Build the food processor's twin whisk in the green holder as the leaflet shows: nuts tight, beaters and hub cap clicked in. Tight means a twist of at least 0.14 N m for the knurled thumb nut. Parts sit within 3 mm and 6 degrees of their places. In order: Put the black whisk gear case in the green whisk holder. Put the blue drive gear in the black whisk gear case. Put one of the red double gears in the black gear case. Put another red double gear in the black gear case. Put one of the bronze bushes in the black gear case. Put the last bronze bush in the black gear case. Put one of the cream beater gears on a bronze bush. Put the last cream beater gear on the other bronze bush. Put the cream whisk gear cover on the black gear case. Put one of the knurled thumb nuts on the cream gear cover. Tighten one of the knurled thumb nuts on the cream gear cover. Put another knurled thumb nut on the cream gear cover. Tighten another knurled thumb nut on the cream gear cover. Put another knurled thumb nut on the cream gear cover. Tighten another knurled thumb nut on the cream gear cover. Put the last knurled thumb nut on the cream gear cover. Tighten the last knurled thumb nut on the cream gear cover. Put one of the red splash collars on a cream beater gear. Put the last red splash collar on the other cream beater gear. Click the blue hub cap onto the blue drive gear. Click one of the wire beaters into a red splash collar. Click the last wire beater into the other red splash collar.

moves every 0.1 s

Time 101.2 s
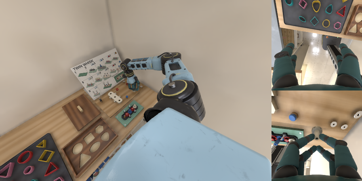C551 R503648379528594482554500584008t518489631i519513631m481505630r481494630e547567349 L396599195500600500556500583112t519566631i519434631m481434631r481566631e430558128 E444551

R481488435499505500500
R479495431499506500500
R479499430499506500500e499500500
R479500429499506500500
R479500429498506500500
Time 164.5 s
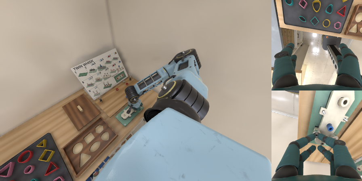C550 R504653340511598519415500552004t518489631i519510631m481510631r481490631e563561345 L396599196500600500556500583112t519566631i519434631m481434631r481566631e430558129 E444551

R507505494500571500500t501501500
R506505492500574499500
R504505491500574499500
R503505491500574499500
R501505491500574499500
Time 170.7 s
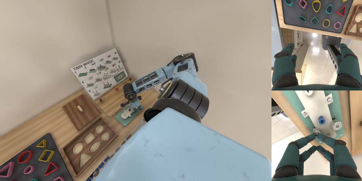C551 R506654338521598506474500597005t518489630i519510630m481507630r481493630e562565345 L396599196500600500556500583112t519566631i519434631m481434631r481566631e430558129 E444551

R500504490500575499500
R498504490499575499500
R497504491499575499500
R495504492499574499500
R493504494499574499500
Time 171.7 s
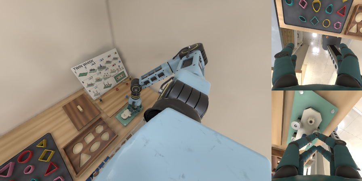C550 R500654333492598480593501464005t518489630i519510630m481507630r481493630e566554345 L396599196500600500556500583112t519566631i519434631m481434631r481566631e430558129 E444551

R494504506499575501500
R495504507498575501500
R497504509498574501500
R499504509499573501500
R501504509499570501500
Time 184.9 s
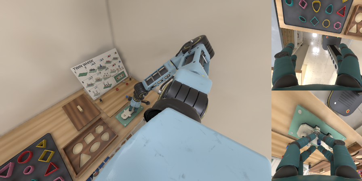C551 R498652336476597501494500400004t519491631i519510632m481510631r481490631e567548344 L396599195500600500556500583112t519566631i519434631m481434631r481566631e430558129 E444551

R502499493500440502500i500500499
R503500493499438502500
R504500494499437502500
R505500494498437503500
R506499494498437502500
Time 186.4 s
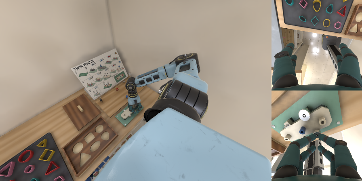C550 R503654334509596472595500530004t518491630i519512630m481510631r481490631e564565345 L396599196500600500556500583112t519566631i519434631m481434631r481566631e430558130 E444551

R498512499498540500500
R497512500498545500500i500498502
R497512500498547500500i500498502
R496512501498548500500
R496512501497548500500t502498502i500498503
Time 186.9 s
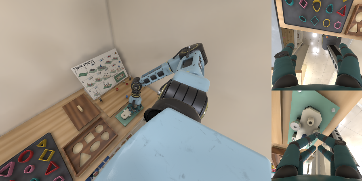C550 R500654334489596473594501466003t517490630i519510630m481510631r481490631e566555345 L396599196500600500556500583112t519566631i519434631m481434631r481566631e429558130 E444551

R496512502497548501500
R496512503497547501500t503499502i500499503
R496512503497545501500i500500503
R496512504497540501500
R497513503497528501500i500501502
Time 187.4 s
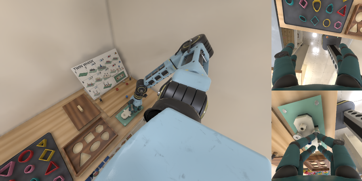C550 R499654335475596485555501417003t517489632i519508631m481510631r481490631e566547346 L396599196500600500556500583112t519566631i519434631m481434631r481566631e429558130 E444551

Rt504500500
R499513502t504501500i500502502
hold
hold
R500507502t505495499i500509502m500506500r500494500
R500501501t505491499i500514502m500509500r500491500
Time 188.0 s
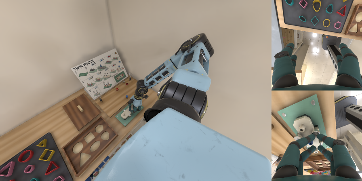C550 R498654335474596486549500413004t517488631i519509631m481511631r481489631e566547346 L396599196500600500556500583112t519566631i519434631m481434631r481566631e430558130 E444551

R500496502t505490500i500516502
R500491500t502492500i500517502
R501487499t498499500i500509501
R501485497i500499499
R501489498t497502500i500495499
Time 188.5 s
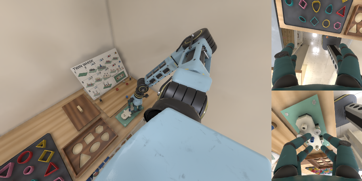C551 R499650334473595485548500412028t520480631i519524632m481519631r481481631e566542343 L396599195500600500556500583112t519566631i519434631m481434631r481566631e430558128 E444551

hold
hold
hold
hold
Re503503499
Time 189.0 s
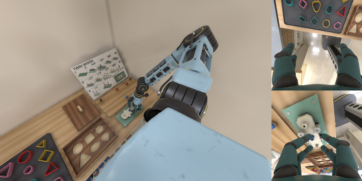C551 R499649334473595485548500412023t518481631i519520632m481519631r481481631e566540343 L396599195500600500556500583112t519566631i519434631m481434631r481566631e430558128 E444551

Re507507497
Re512511495
Re512511495
Re511511495
Re510512495
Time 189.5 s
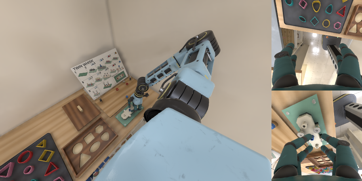C551 R499649334473595485548500412023t518481631i519520632m481519631r481481631e569544342 L396599195500600500556500583112t519566631i519434631m481434631r481566631e430558129 E444551

hold
Re509509496
hold
Re508510496
Re507510495 Le500502501
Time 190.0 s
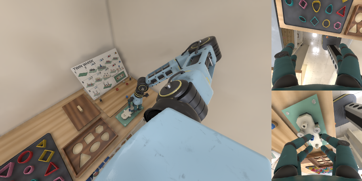C551 R499649334473595485548499412023t518481631i519520632m481519631r481481631e573548340 L396599195500600500556500583112t519566631i519434631m481434631r481566631e430558129 E444551

Re508510494 Le500502501
Re507509495 Le500500501
Re507510494 Le500500501
Re508510493
Re508512492
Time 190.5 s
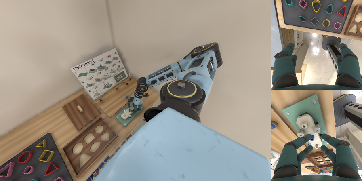C551 R499649334473595485548500412023t518481631i519520632m481519631r481481631e576552338 L396599195500600500556500583112t519566631i519434631m481434631r481566631e430559129 E444551

Re509514491
Re510516490
Re510520488
Re510521487
Re509518488
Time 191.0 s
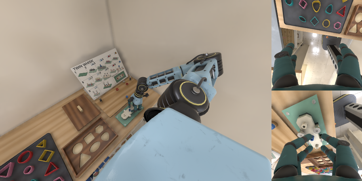C551 R499649335473595485548500412023t518481631i519520632m481519631r481481631e580560333 L396599195500600500556500583112t519566631i519434631m481434631r481566631e430559129 E444551

hold
hold
hold
hold
Re499495503
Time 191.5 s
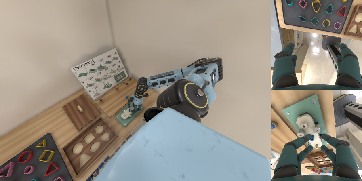C551 R499649335473595485548500412023t518481631i519520632m481519631r481481631e581563331 L396599195500600500556500583112t519566631i519434631m481434631r481566631e430559129 E444551

Re496489507
Re494484510
Re492483511
Re491483511
Re492485510
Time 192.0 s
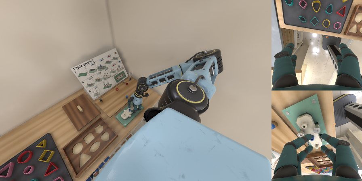C551 R499649335473595485548500412023t518481631i519520632m481519631r481481631e578557335 L396599195500600500556500583112t519566631i519434631m481434631r481566631e430559129 E444551

Re492487509
Re493490507
hold
hold
hold
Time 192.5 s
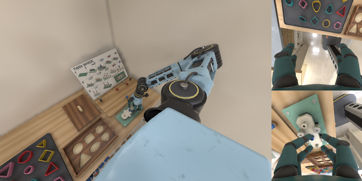C551 R499649334473595485548500412023t518481631i519520632m481519631r481481631e576553337 L396599195500600500556500583112t519566631i519434631m481434631r481566631e430559129 E444551

hold
R503498505500491501500t500498500i500502499m500503500r500497500
R504498513500480501500
R507498524499465502500i500502500m500502500
R508499532498455502500
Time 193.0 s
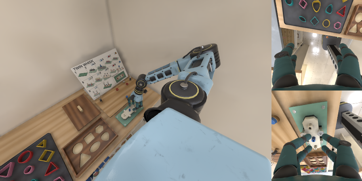C551 R500649340477595477570500428026t518479631i519521631m481521631r481478631e575553338 L396599195500600500556500583112t519566631i519434631m481434631r481566631e430559129 E444551

R510499537497448502500
R510498539496445502500
R510498541496444501500
R510498542496444501500
R510499543496444500500
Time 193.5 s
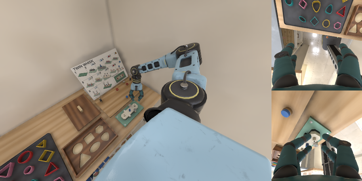C551 R505648357501592461600500502027t518479631i519522631m481521631r481478631e562555346 L396599195500600500556500583112t519566631i519434631m481434631r481566631e430559128 E444551

R511499543497444499500
R510499544497444498500
R510499545498444498500
R509499546498444497500
R509499546499444496500
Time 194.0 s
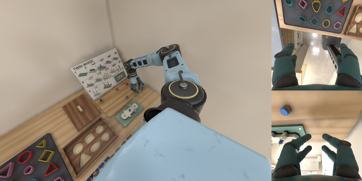C551 R510648377532590471565501576027t518479631i519522631m481521631r481478631e545559351 L396599195500600500556500583112t519566631i519434631m481434631r481566631e430559128 E444551

R508499547500444496500
R507499547500444496500
R506499548501443495500
R506499548502443495500e491496501
R505499548502443496500
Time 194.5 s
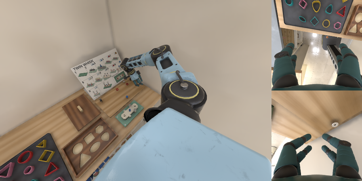C551 R513648398548588505488501599027t518479631i519522631m481521631r481478631e536561352 L396599195500600500556500583112t519566631i519434631m481434631r481566631e430559128 E444551

R504499546503444496500
R503503540503449496500
R502508532503456497500
R501514520503469498500
R501517511502481500500
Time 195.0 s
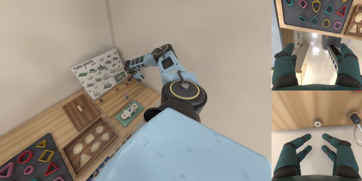C551 R513651413538585536431501572027t518479631i519522631m481521631r481478631e539560352 L396599195500600500556500583112t519566631i519434631m481434631r481566631e430559128 E444551

R500513504
hold
R501502499501499500500
hold
hold
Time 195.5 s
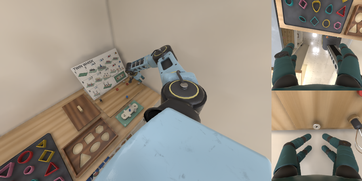C551 R513654414536585539427500569027t518479631i519522631m481521631r481478631e539561352 L396599195500600500556500583112t519566631i519434631m481434631r481566631e430559128 E444551

R500505499
R500511499
R500517499
R500520499
R501518499
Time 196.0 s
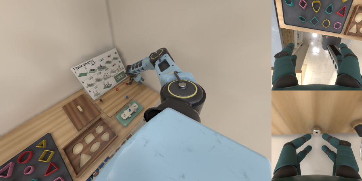C551 R513660414537585539427500569027t518479631i519522631m481521631r481478631e536564351 L396599195500600500556500583112t519566631i519434631m481434631r481566631e430559128 E444551

R500513499
hold
hold
R501500499
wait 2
Rt500504500i500495500m500495500r500504500
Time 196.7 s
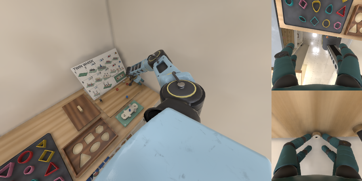C551 R513663414536585539427500569027t518479631i519522631m481521631r481478631e534566351 L396599195500600500556500583112t519566631i519434631m481434631r481566631e430559128 E444551

hold
Rt500504500i500494500m500495500r500504500
Rt500504500i500494500m500495500r500504500
Rt500499500i500499499m500495500r500504500
Ri500500499m500495500r500504500
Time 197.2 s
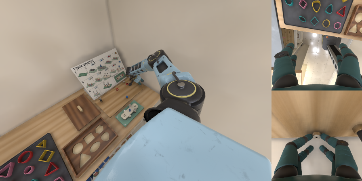C551 R513662414536585539427500569019t518482631i519517632m481514631r481484631e534566351 L396599195500600500556500583112t519566631i519434631m481434631r481566631e430559128 E444551

Rm500495500r500504500
Rm500495500r500504500
Rm500495500r500504500
Rm500495500r500504500
Rm500496500r500504500
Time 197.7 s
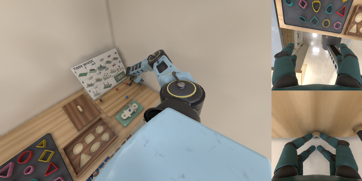C551 R513663414536585539427500569021t518481631i519518631m481507631r481490631e534566351 L396599195500600500556500583112t519566631i519434631m481434631r481566631e430559128 E444551

Rm500497500r500504500
Rr500504500
Rr500503500
Rt500504499i500494498m500493497r500506497
Rt500508498i500488496m500487494r500511495
Rt500510497i500485495m500484492r500514493
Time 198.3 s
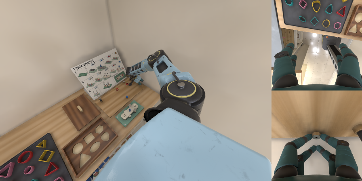C551 R513663414536585539427500569017t518482631i519516630m481505631r481493631e534566351 L396599195500600500556500583112t519566631i519434631m481434631r481566631e430559128 E444551

hold
Rt500509497m500485492r500514493
hold
hold
R501491499
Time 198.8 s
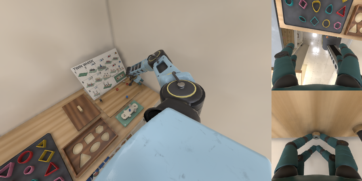C551 R513662414536585539427500569016t518483631i519515630m481504631r481493631e534566351 L396599195500600500556500583112t519566631i519434631m481434631r481566631e430559128 E444551

R500482497
R499469491500504500500
R495462482500510500500
R489466464500518500500
R482477447500525500500
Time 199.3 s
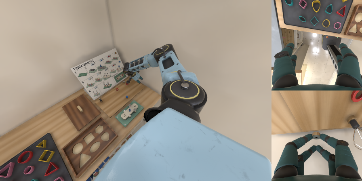C551 R511651409540585535434499575016t518483631i519515631m481504631r481493631e540560352 L396599195500600500556500583112t519566631i519434631m481434631r481566631e430559128 E444551

R478488435500528500500
R476494430499530500500e484499502
R476498428499530500500e480500502
R476499427499530500500 Le500496499
R476499427499530499500
